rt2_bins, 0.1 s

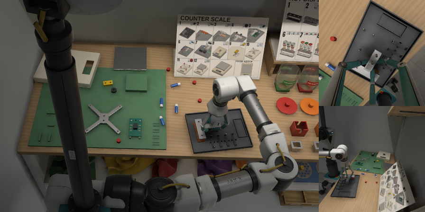R 527 -415 835, 6 3 -100, -98 -18 -7, 28, tips 0 -19 202, 18 12 199, -17 12 199. Base. Camera -349 -182 2161, 59 -1 -81, 5 -100 5

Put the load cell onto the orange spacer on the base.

0 128 128 124 128 128 128 236 128 128 128 128 128 128 128 128 128 128 128 128
